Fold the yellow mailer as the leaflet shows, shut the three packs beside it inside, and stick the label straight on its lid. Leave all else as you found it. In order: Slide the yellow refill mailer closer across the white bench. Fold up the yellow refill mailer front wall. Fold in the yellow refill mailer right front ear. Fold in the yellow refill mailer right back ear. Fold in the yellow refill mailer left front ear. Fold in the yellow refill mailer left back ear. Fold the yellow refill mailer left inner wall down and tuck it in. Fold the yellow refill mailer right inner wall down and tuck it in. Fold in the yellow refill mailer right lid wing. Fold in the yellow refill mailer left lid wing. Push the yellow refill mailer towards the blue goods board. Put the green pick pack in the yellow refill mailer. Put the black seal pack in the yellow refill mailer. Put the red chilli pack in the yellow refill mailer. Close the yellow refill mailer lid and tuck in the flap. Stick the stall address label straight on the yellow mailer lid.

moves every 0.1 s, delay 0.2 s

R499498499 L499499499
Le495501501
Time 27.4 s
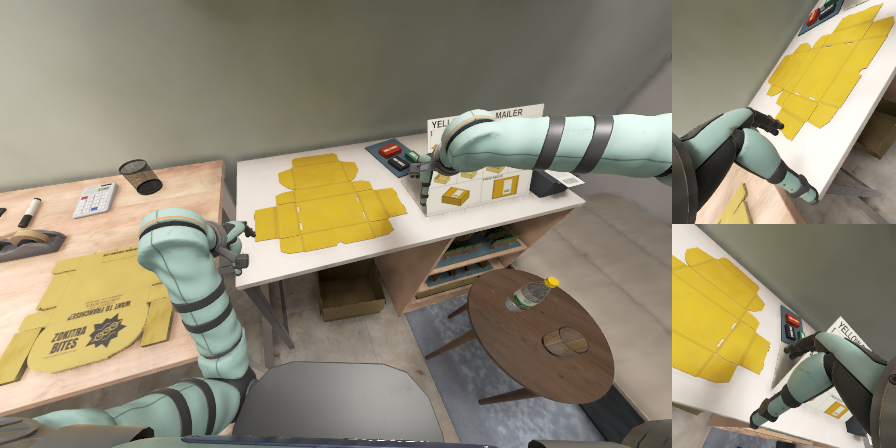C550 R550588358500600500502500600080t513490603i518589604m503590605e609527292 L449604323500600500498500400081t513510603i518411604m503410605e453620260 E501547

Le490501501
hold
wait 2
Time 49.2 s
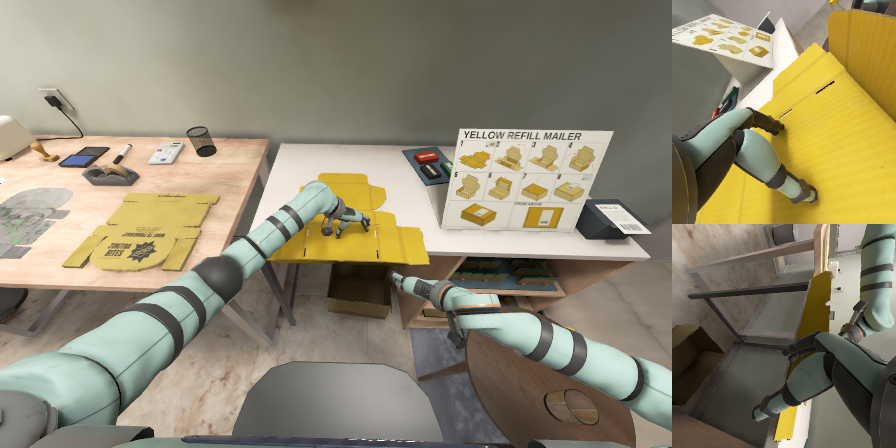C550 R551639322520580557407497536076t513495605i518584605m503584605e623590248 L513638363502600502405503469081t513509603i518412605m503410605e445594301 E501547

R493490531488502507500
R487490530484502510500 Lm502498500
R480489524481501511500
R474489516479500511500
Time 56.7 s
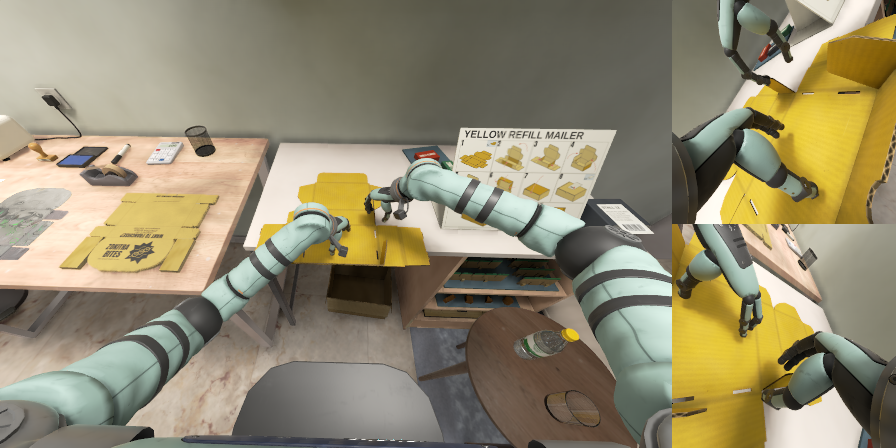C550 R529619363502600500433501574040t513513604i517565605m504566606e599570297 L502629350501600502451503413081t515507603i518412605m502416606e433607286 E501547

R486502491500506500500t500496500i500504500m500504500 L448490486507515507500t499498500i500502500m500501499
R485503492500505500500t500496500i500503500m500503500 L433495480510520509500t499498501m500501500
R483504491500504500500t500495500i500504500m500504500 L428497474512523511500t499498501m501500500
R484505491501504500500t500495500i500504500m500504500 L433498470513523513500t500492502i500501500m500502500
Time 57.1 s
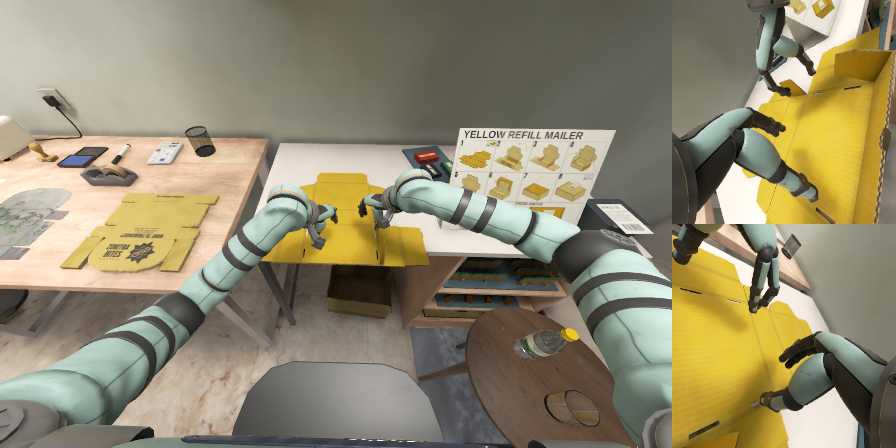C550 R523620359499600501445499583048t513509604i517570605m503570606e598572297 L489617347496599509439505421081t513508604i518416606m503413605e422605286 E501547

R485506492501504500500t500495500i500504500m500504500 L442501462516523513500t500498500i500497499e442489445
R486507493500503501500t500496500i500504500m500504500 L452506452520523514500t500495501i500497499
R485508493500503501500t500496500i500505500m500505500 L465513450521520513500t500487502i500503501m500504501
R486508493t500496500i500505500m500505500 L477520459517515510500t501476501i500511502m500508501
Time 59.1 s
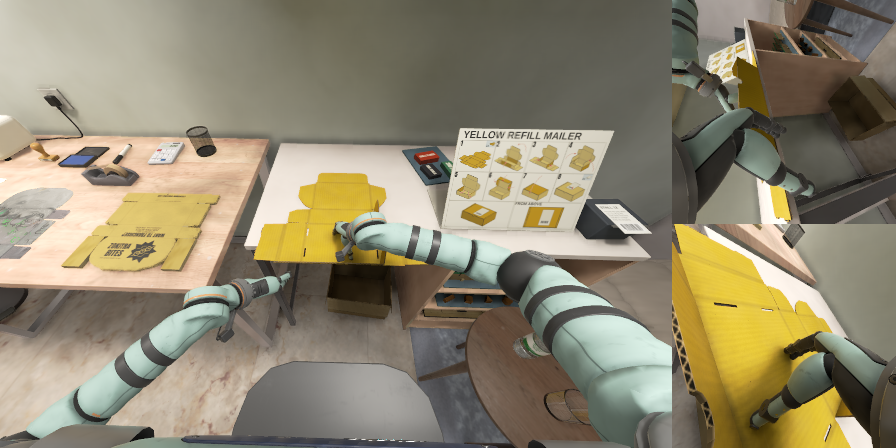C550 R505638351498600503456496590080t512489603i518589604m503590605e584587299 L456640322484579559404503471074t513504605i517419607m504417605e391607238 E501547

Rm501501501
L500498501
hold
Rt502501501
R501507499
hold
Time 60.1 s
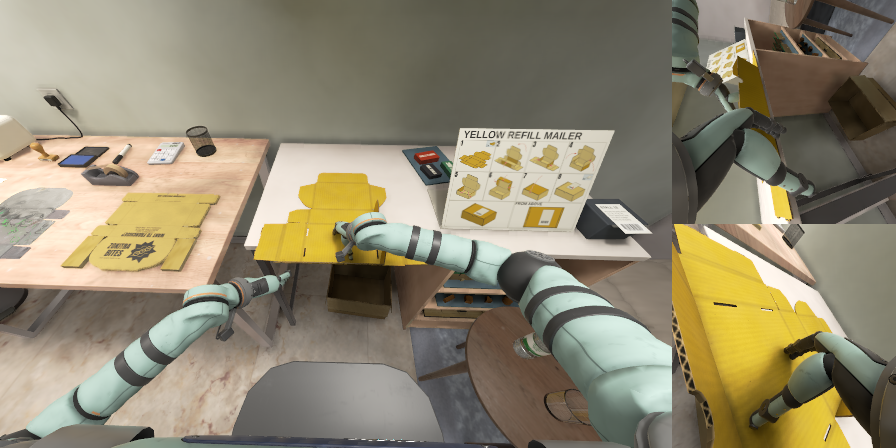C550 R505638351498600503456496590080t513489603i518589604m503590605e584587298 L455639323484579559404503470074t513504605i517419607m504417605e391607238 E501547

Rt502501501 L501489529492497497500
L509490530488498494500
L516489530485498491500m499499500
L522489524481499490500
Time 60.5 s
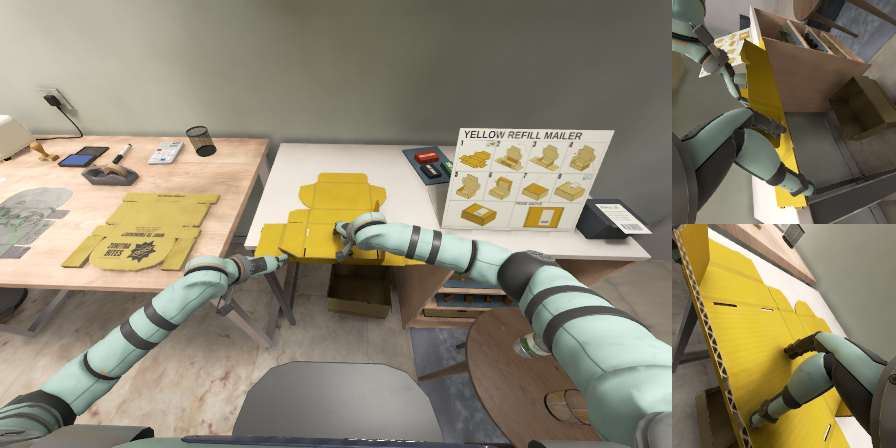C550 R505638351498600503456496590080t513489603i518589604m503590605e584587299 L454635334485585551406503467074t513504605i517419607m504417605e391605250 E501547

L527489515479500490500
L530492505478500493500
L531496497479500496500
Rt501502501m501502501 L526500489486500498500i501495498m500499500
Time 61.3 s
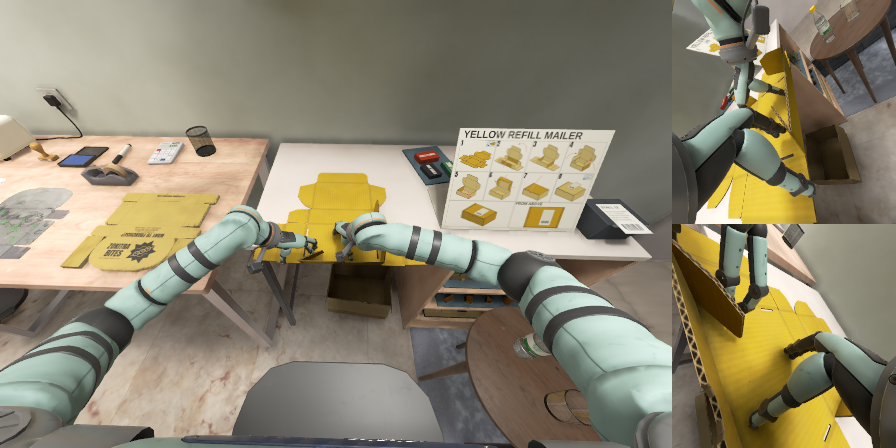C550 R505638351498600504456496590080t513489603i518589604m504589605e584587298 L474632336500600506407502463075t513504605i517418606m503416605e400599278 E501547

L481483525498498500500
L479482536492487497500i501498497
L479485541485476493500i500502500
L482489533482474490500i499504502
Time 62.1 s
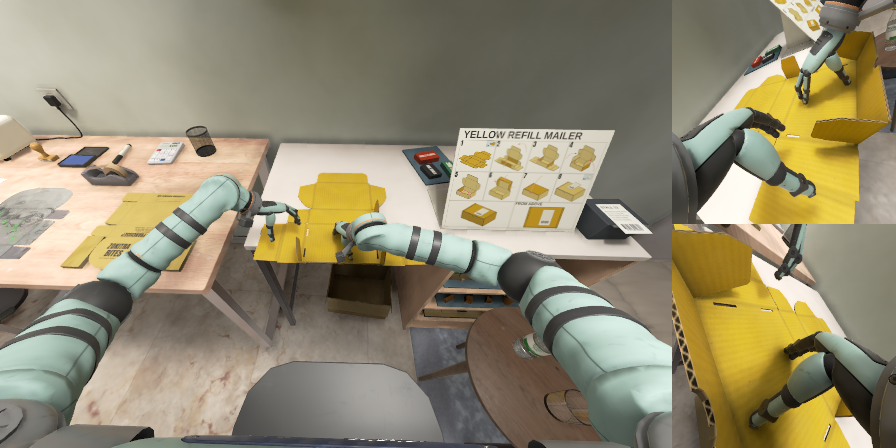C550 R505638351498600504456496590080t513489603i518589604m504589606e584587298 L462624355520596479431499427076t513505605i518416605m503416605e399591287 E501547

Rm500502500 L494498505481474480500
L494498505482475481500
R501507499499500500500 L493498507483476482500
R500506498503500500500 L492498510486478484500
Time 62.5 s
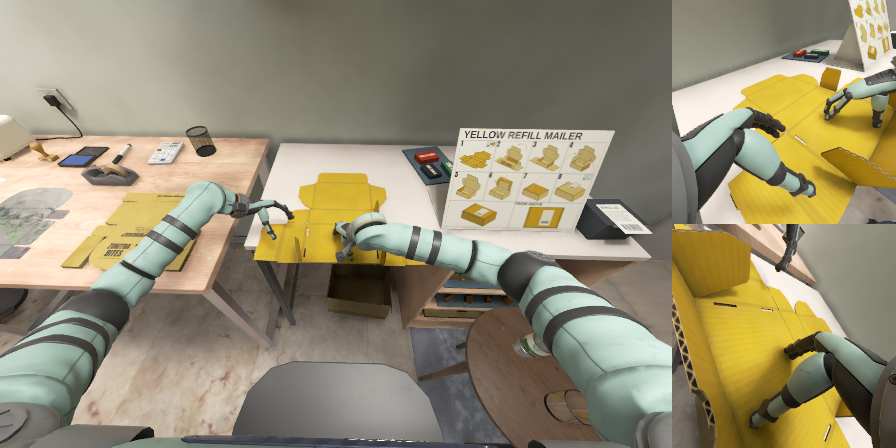C550 R505638351498600503456496590080t513489603i518589604m503589605e584587298 L461622357557576469463490408076t513505605i518416605m503416605e399594283 E501547

R500505498508500499500t502502501 L490500515489479486500
R500504497512500499500 L486509527494480487500
R500504496513500500500t502504501 L484519536499481490500
R499503496513500500500 L490524525500488495500
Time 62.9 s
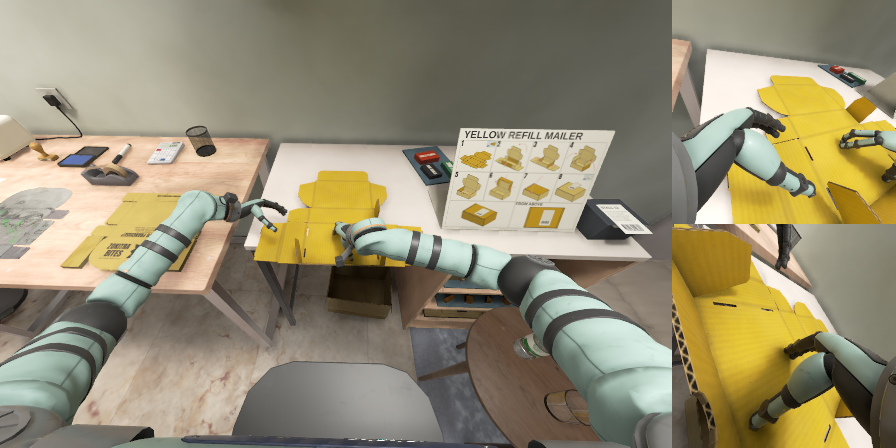C550 R505638351499599511456489589080t512488603i518589604m503590605e584588297 L457622364582553479491476403076t513505605i518416605m503416605e398597279 E501547

R499503497511500500500 L500524508m500501500
R499503498507500500500m501501501 L513514500501499500500
Rt504504502m501500501 L523504499
L528499499
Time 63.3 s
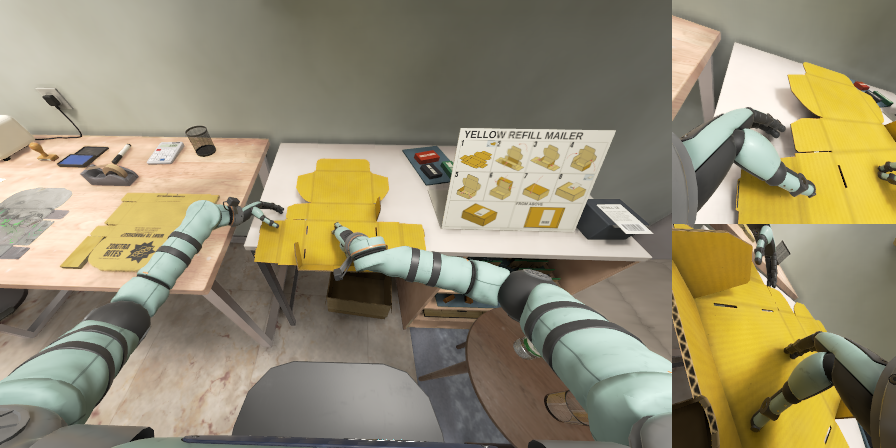C550 R504637350500596528456475586080t511488602i518589604m503591605e585594292 L454632372588547491503475403076t513505605i518416605m503416605e405601281 E501547

R501503500499500501500t505504502m501499500 L526499499501502501500t500498500i500502500m500502500
R501505502493500501500m501498500 L513499503505512504500t500494501i500505501
R501507504486500501500t506505501m501497500e496487513 L500499508510523508500t500487501i500510501m500505500
R500509505482500501500 L495497509512528511500t501478500i500515501m500508500
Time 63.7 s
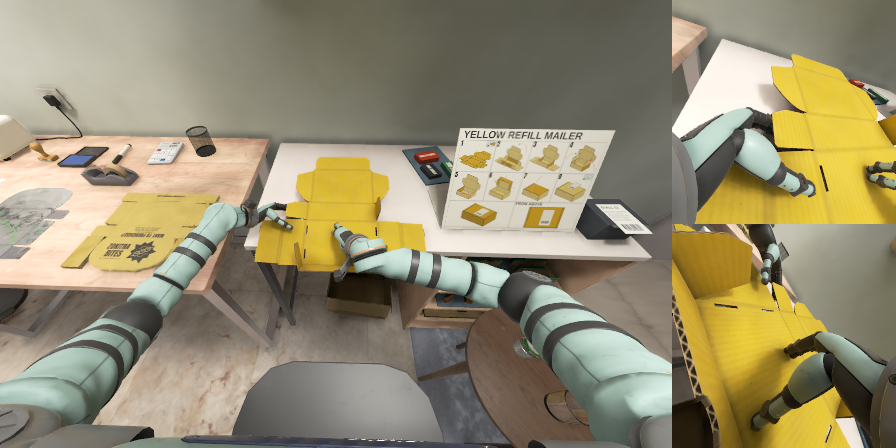C550 R504637350499596527456475586080t511489603i518589604m503593605e585594292 L465632372587548489500477403074t513504605i517417605m503417605e409602282 E501547

R500510504482500501500m501496501 L497494509512529514500t501478499i500515500m500508500
R501510501488500501500t506507502 L505489509513529518500t501477496i500516498m500510499
R501509500m501496502 L513485508513528522500t501482495i500513498m500511499
Rt507508502m501495502 L517487507514527524500t500495498i500504499m500506499
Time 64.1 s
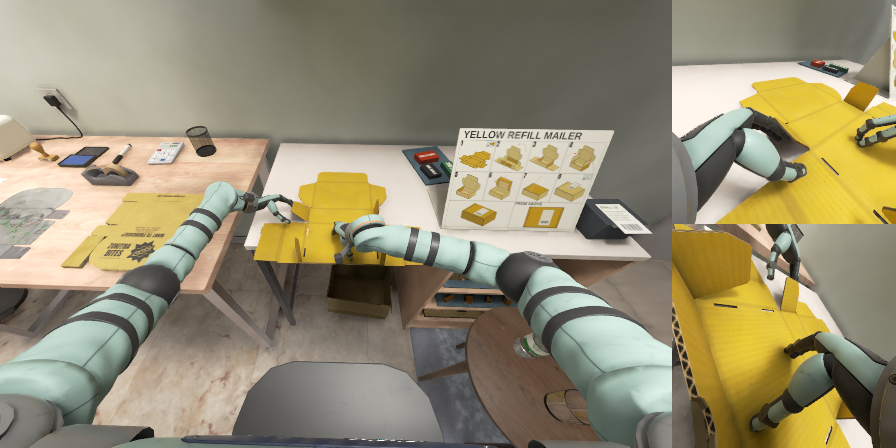C550 R504638351499600504456496589080t511487602i518589604m503592604e583587298 L463631376567566466463491408040t514482605i517434606m503426605e416593296 E501547

L518491506516527522500t499508501i501497500m500503500
L519496505519527519500t499520503i501489501m500497501
Rt506508503m500494503 L519499505521527517500t499513502i501494501m500502501
Rt506509503 L519502504521527514500t499511501i500492501m500499501
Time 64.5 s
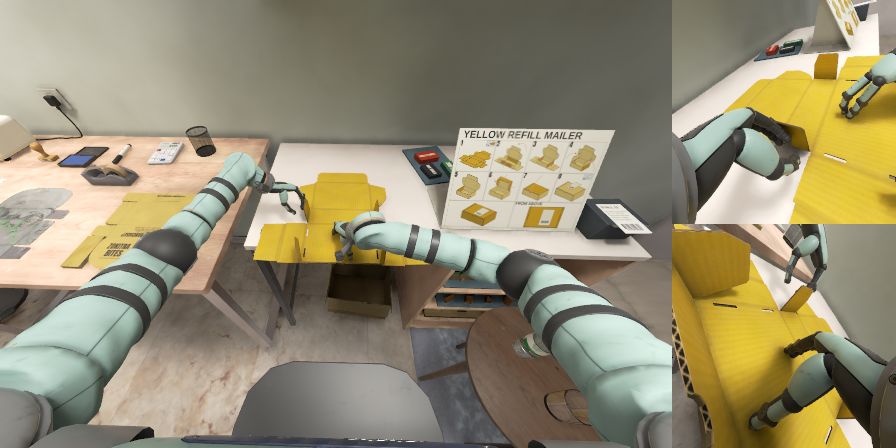C550 R504638351498600503455497589080t513488602i518589604m504592604e583586299 L469628378525590465430492429026t513476603i517440604m503433604e425582307 E501547

Rt506510503m500493503 L519506504520526512500t500502500i500497500m500502500
L518511503519525509500i500497500
Rt506511503m500493502 L516514502516523507500
L509510502510514504500
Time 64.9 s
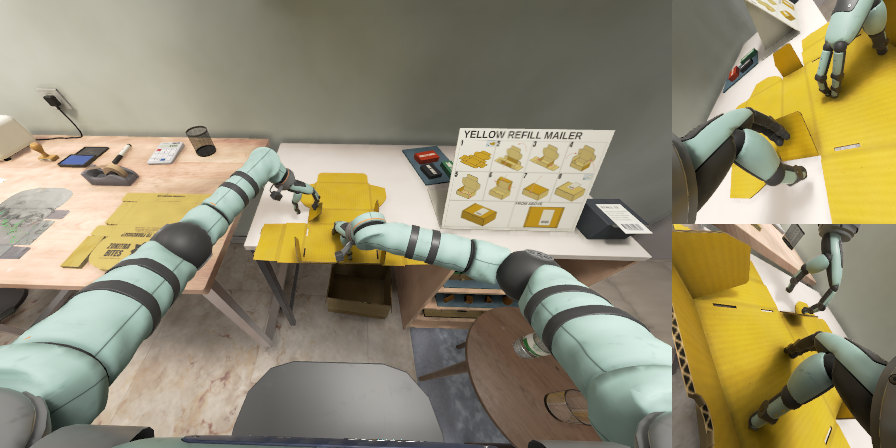C550 R504638351498600503455496589080t513488603i518589604m504591605e583587299 L477630381497600492409494460041t513488604i518434605m503433605e432580309 E501547

Rm500492502 L502503501
Rt505512503
Rm499491502 L499500500
Rt505513503 L499498500500501497500t500499500i500502500m500502500
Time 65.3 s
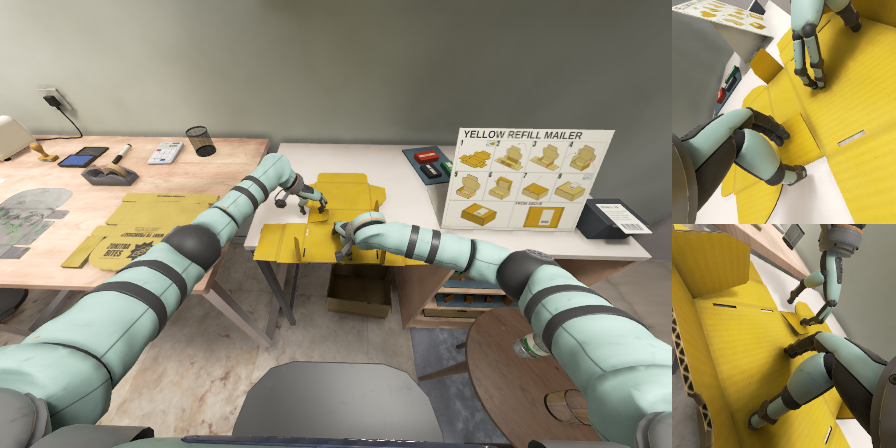C550 R504638351498600503455496589080t513488603i518589604m504591605e583587299 L480634382491599505403493475041t513487604i518433605m503434605e436581309 E501547

L498487501503506486500t500495500i500503500
Rt505514503 L496476502507510474500t501487498i500508499m500504499
Rm499490502 L495473503508510471500t501479496i500513498m500507499
Rt505515503 L496477504506509475500t501479494i500514497m500508498
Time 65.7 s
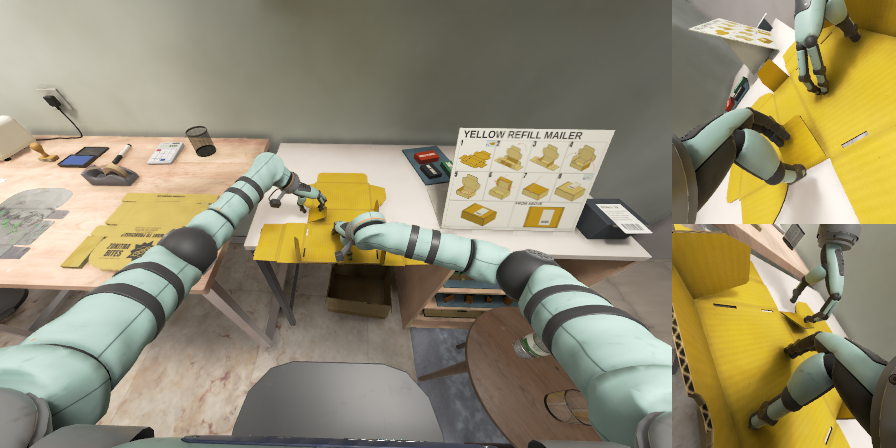C550 R504638351498600503455496589080t513488603i518589604m504591605e583586299 L480630382506599509402507481037t513485604i518435605m503436605e434582308 E501547

L497489504503505489500t501483494i500512497m500508498
Rm500489502 L498500504500501503500t499511503i500496502m500500501
Rt505512503 L496506504498498513500m500498502
Rt505511502 L494509503497496519500t499515505m500499502
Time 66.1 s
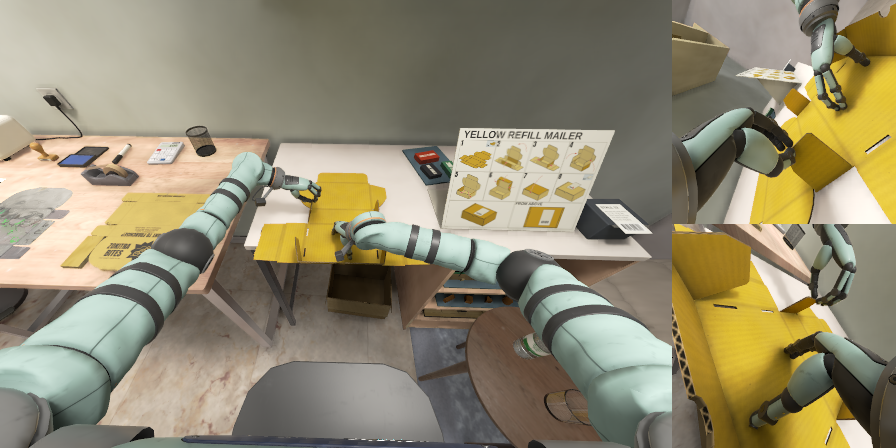C550 R504638351498600503455496589080t513489603i518589604m503591605e583586299 L480623384532594514406533493003t514462599i518450602m503444603e432582308 E501547

Rt505509502 L494508503498495521500t500500501i500501500m500500501
Rt504508501m500489502 L495508503498496518500t501488497i500508498m500503499
Rt504507501m500488502 L497505502498498511500t500495500i500505500m500504500
Rt504505500 Lt499498501i500503501m500505500
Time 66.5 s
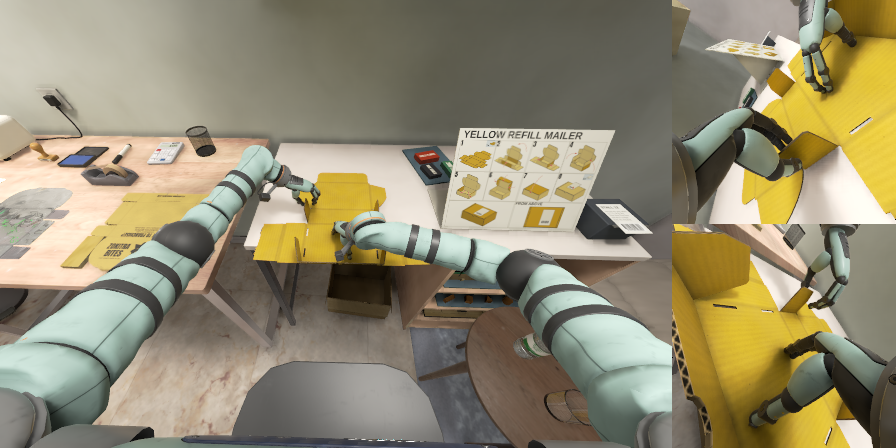C550 R504638351498600503455497589080t513490603i518589604m503591605e583586299 L476627385505599512401506487020t513476604i518444605m503443605e433579310 E501547

Rt504504500 Li500501501
Lt500499501i500504500m500505500
R500510498t505504500m500487502 Lt500496500i500506500m500505500
Rt504505500 Lt500495500m500505500
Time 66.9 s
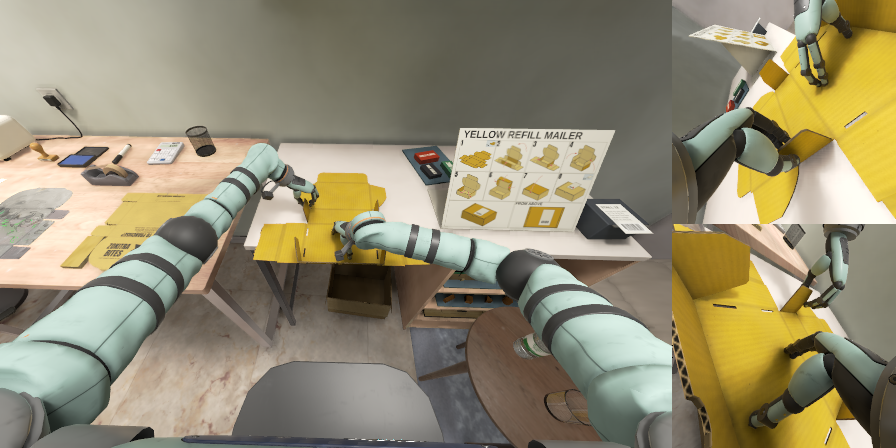C550 R504638351498600503455497589080t513489602i518589604m504591605e583586299 L476628385498599510401500486011t513472604i518449605m503448605e435577311 E501547

Rm500487502 Lt500495500i500505500m500505500
Rt503505501 Lt500495500i500506500m500505500
Lt500495498i500504499m500502499
Rt503506501 Lt502484493i499509495m500505497
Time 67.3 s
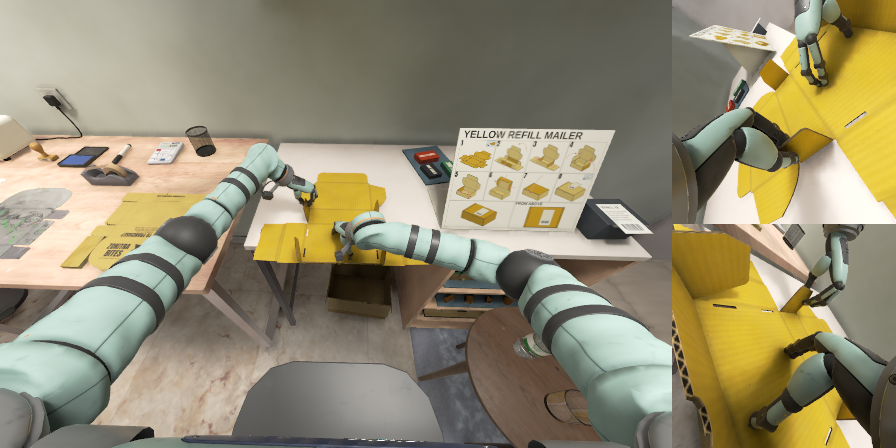C550 R504638351498600503455496589080t513488601i518589604m503591605e583586298 L476628385498599510401500486002t513468605i518454606m503453606e435577311 E501547

Rm500486502 Lt503474487i498515492m501508495
Rt504507502 Lt504472485i498517491m501509495
Li498517491m501510495
Rt504508502 L499498499502500500500
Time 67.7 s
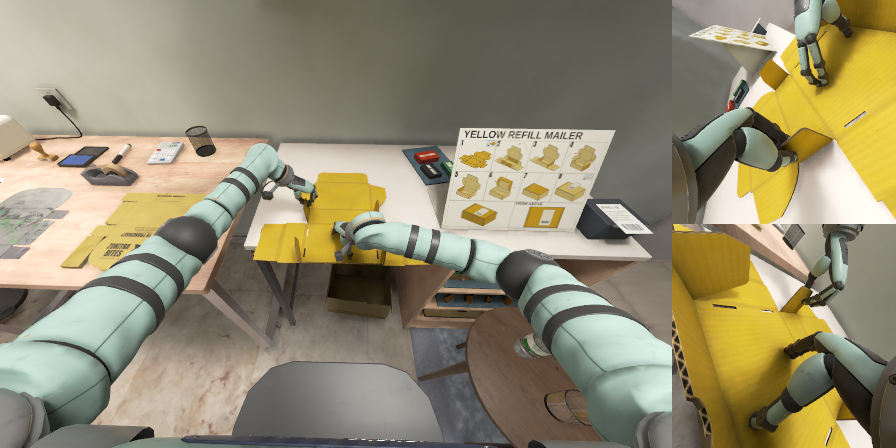C550 R504638351498600503455496589080t513488601i518589604m503591605e583586298 L476628385499599510401500486000t512466604i519457605m504454605e435577311 E501547

L499496494511501501500
L500493489520502502500
R500510498499501499500 L499492484526502502500
Rt503508502m500486503 L499493480530503502500
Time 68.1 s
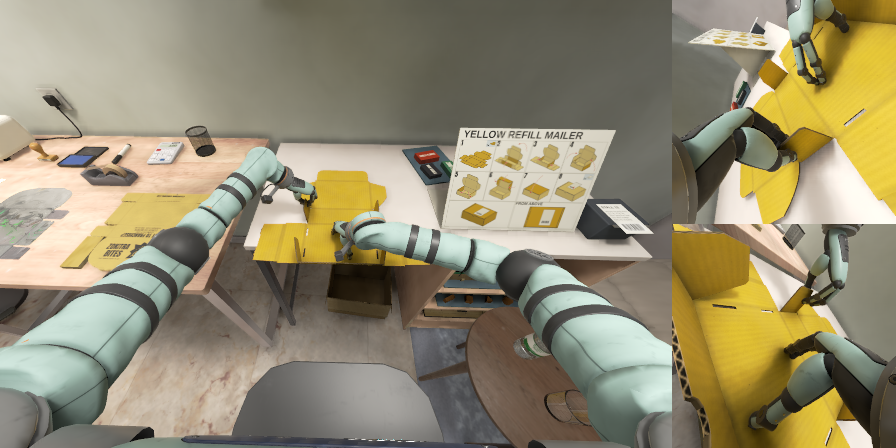C550 R504638351498600503455496589080t514488602i518589604m504590605e583586298 L475627384497598521401500487000t512465604i518456605m504454605e430582308 E501547

R501510497 L499496478534504503500
Rm500486503 L500499476536504503500
L499501475530505501500
L498503475521506500500
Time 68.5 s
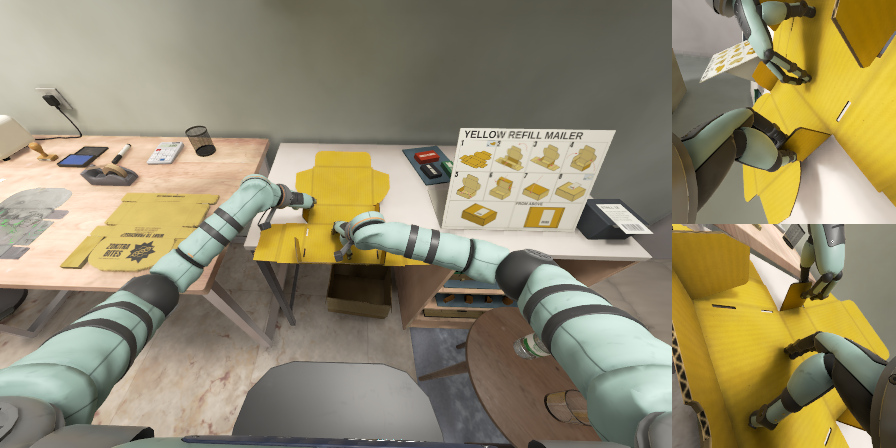C550 R504638351498600503455496589080t514489602i518589604m503590605e583586298 L475624377496577564400502492000t512465604i518456605m504454605e415597292 E501547

L498507476511506500500
L499510477504505500500
L498513480500504500500
Rt503506501m500485502 L498515484497504499500t507473486i499518491m500508496
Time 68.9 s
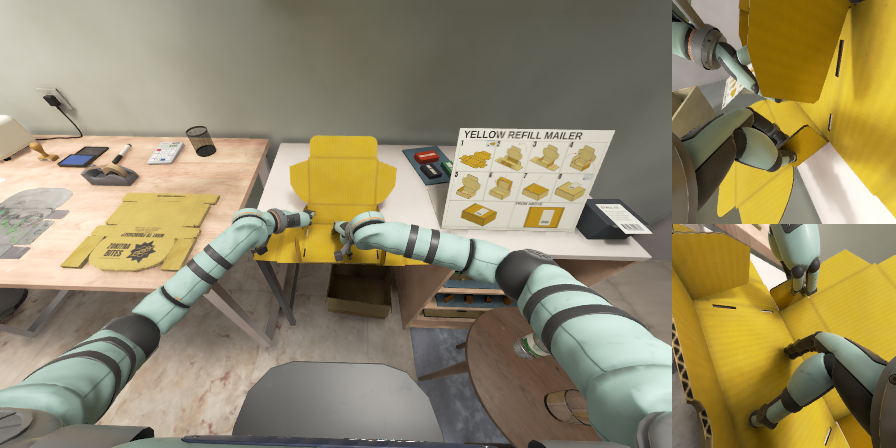C550 R504638352498600503455496589080t513490602i518589604m503590606e583586299 L475625368502556583400503500000t511465604i517456605m504455604e408606277 E501547

L499512491496503499500
Lt507477489i499516493m500507497
Rt503505501 Lt503490496i500507497m500503499
L499503501t500501500i501500500m501500500
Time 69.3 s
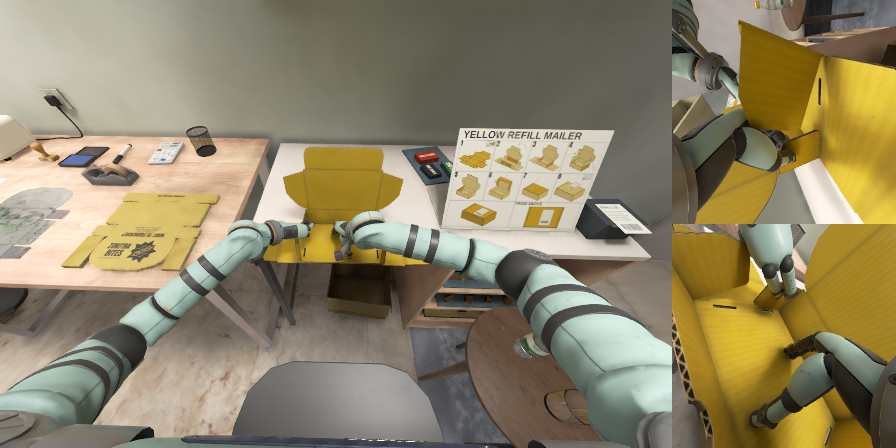C550 R504638352498600503455497589080t513490602i518589604m503590606e583586299 L475629362507558581400505505000t510465604i517456605m504455604e404606273 E501547

Rm501485501 Lt500501500i500499500m500499500
Rt503504500 Lt500501500i500498500m500498500
Rm501486501
hold
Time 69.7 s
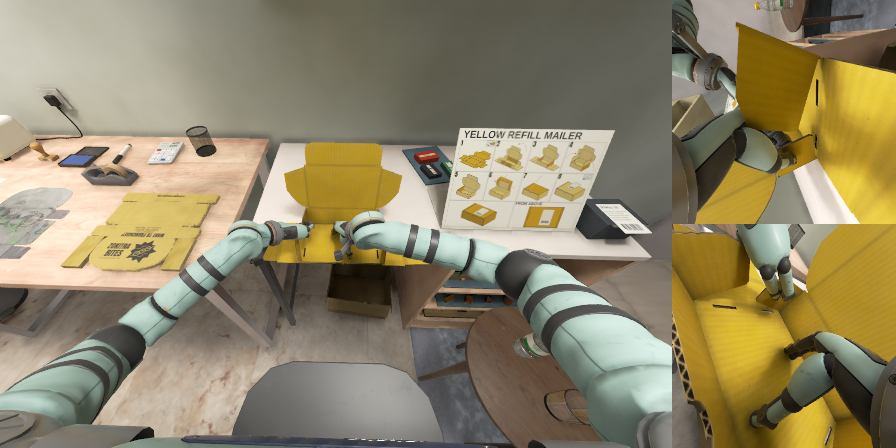C550 R504637352498600503456496589080t513489602i518589604m503589605e583586299 L475629362507558581400504505001t510468604i517455606m504454605e404606273 E501547

Rt503505501 Lt501503500i500496500m500497500
Lt502504500
Rt503505501 Li500496500
Rt503506501m500487502 Lm500498501
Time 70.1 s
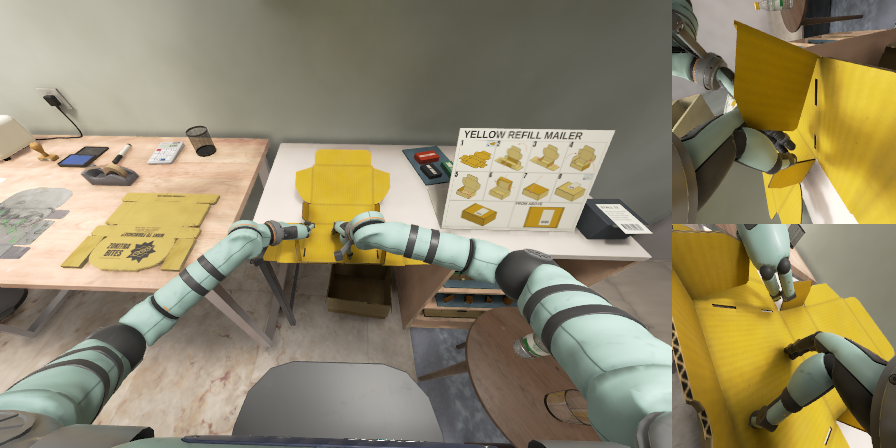C550 R504638352498600503456497590080t514489602i518589604m504589605e583586299 L475629362507559581400504505005t510469604i517452605m504451604e404606273 E501547

Lt501504501i500496500m500497501
Rt503506502 L501499500
hold
R501510498t503506502m500487503
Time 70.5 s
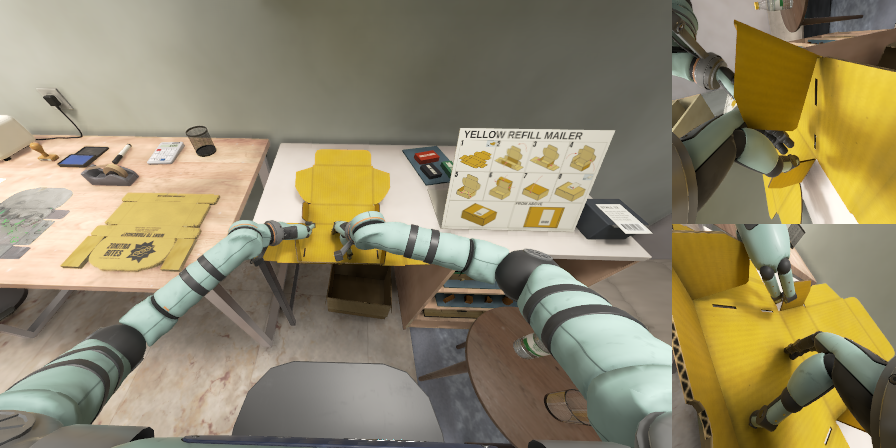C550 R504638352499600503456497589080t514489602i518589604m503589605e583586299 L475629362507559581400504505012t512473604i517448605m504448605e404606273 E501547

Rt503507502 Lt501503500i500497500m500497500
L500498500
hold
Rm501488502
Rt503506501
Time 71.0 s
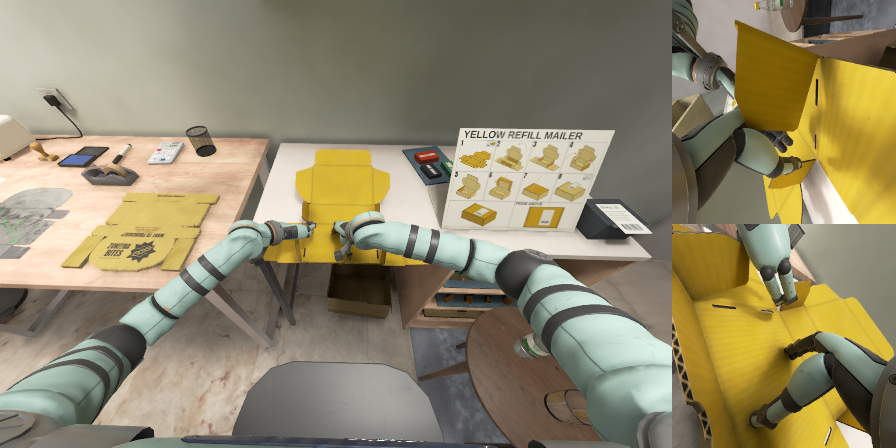C550 R504637352498600503456496589080t513489602i518589604m503589606e583587299 L475629362507559581400504505019t513476605i517445605m504445605e404606273 E501547

Lt500501500m500499500
Rt503505501 L501496500t500503500i500497500m500497500
Rm500488502 L501492499t500501500i500499500m500499500
Rm500489502 L500479496t500506500i500494500m500494500
L500464492t500501500i500499500m500499500
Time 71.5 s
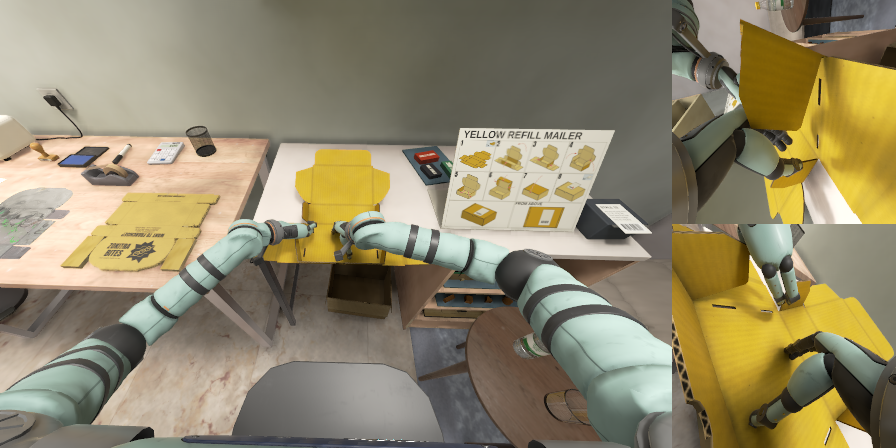C550 R504637352498600503456496590080t514490602i518589604m504589606e583586299 L475628362507559581400504505023t513478605i517443605m504443605e404606273 E501547

Rt503504501 L499468490t500506500i500495500m500494500
Rt503504500 L497482489500500501500t500501500i501500500m499500500
L493492487500499502500t500506500i500494500m500494500e495503489
L489498486500498502500t500501500i500499500m500500499e495505484
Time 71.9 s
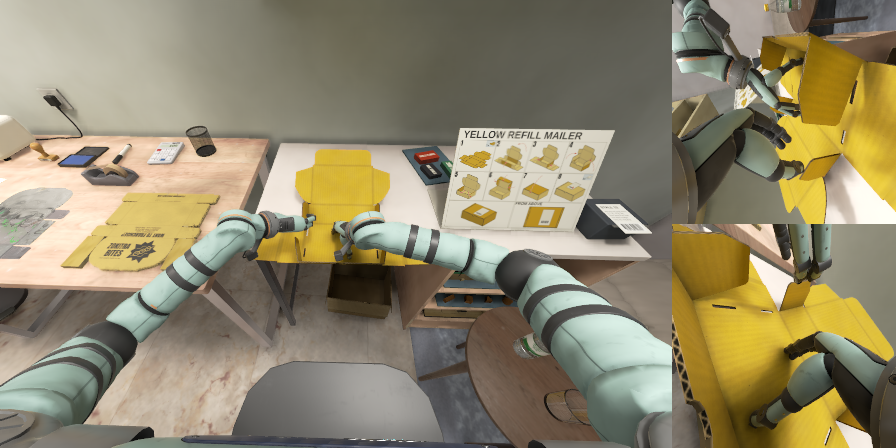C550 R504637352498600503456496590080t514489602i518589604m503589606e583586299 L475616358506559581400504505031t513482605i517439605m504439606e401604274 E501547

L485501485500496503500t500506500i500494500m500494500e492503482
Rm500490501 L482502483500495504500t500501500i501500500m500499500
L480502482500495505500t500506500i500495500m500494500
Rt503505501 L478502481500494505500t500501500i500499500m500499500
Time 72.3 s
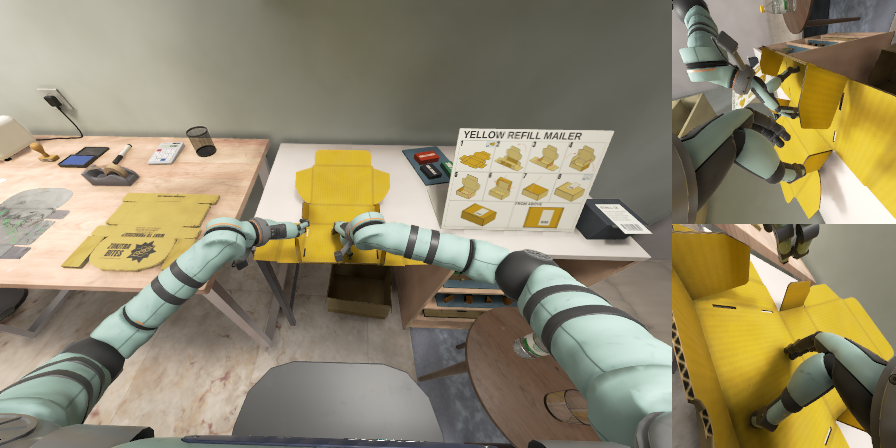C550 R504638352498600504456496589080t513489602i518589604m503589606e583587299 L469616352500559581400500501039t513486605i518435605m504435605e398605268 E501547

L476503480500493506500t500506500i500494500m500494500
Rm501490502 L475502480500493507500t500501500i500499500m500499500
Rt503506501 L475502480500493507500t500506500i500494500m500494500
L475502481500493506500t500502500i500499500m500499500e493501473
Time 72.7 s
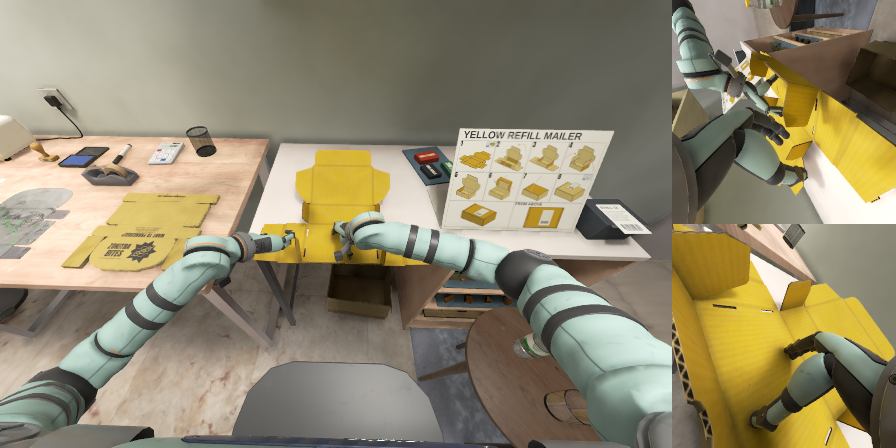C550 R504638352498600503456497590080t513489602i518589604m503589605e583587299 L458617343488558581401492491047t512490605i518431605m503431605e393605258 E501547

L476502481500493506500t500507500i500494500m500494500
Rt503506501 L477502482500493506500t500502500i500498500m500498500
L479502484500494506500t500507500i500493500m500493500
Rt503506502 L482501485500495505500t500509500i500491500m500491500
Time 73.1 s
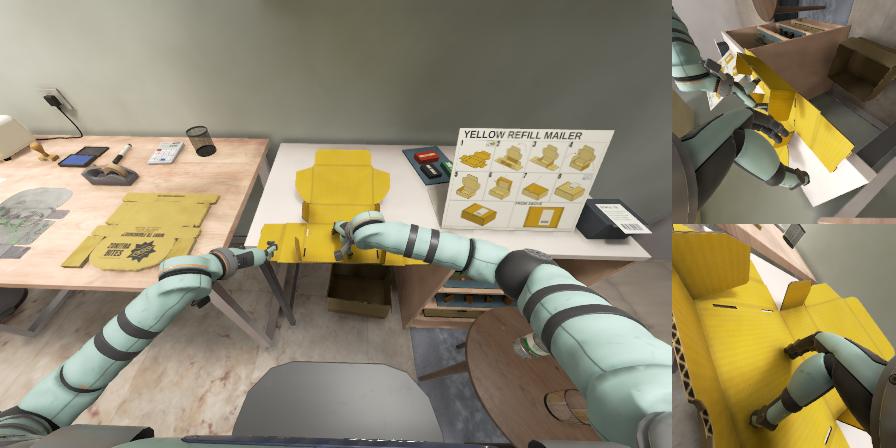C550 R504638352499600503456497590080t513490602i518589604m503590605e583586299 L447618334475556579403483481056t512495605i518427606m503427605e389605246 E501547

L488500490500496503500
L496500497
hold
hold
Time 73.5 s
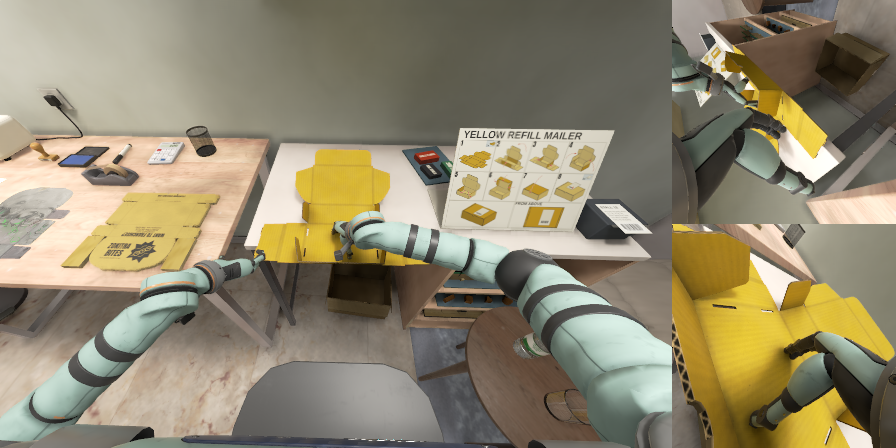C550 R504638352499600503456497590080t513490602i518589604m503589605e583586299 L440619328466554577406477475073t512504605i518418606m503418605e387603237 E501547

Rm501490503
hold
Rt503506501
Rt503505501
hold
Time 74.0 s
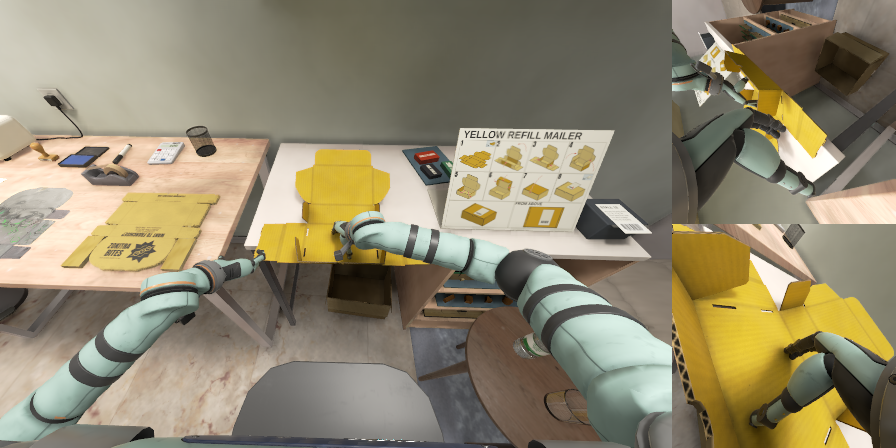C550 R504637352499600503456496590080t513490602i518589604m503590606e583586299 L440619328466554577406477475075t512504605i518417605m503417605e387603237 E501547

hold
Rt503504500m501490502
hold
Rt503503500
hold
hold
Rt503504501m500490501
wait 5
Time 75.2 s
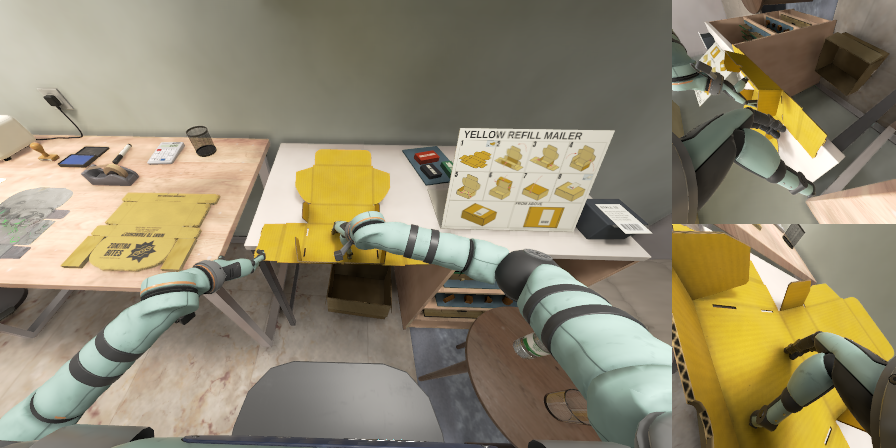C550 R504638352499600503456497590080t513490602i518589604m503589605e583586299 L440619328466554577406477475075t512504605i518417605m503417605e387603237 E501547

hold
Rm501490502
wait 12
Rm501491503
hold
hold
hold
hold
hold
Rm501490502
hold
Rm500490501
hold
L499501501
L495514499
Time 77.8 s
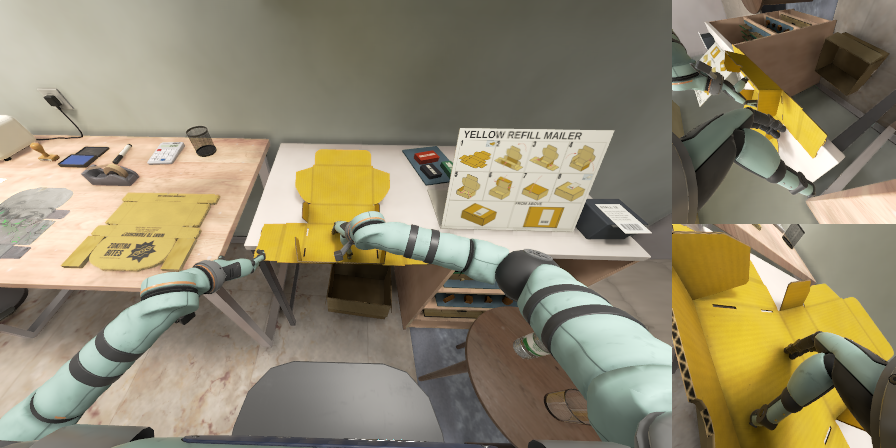C550 R504637352498600503456496590080t513490602i518589604m504590606e583587299 L440619328466554577406477475075t512504605i518417605m503417605e387603237 E501547

L490529498
L489537497
L490538498e505503484
L494537505e508507495
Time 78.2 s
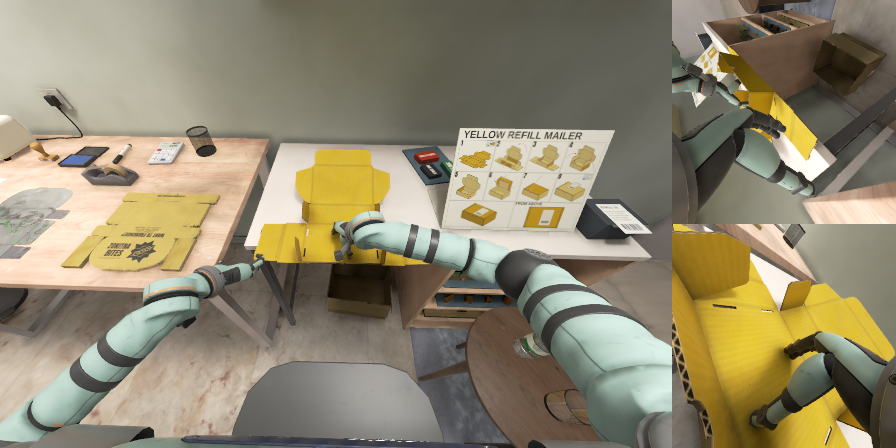C550 R504638352499600503456497590080t513490602i518589604m503590605e583586299 L438625328466554577406477475075t512504605i518417605m503417605e387603233 E501547

L499533514e510509507
Rm501490502 L501521523e508508518
L502508527e504505525
L501497523e500502523
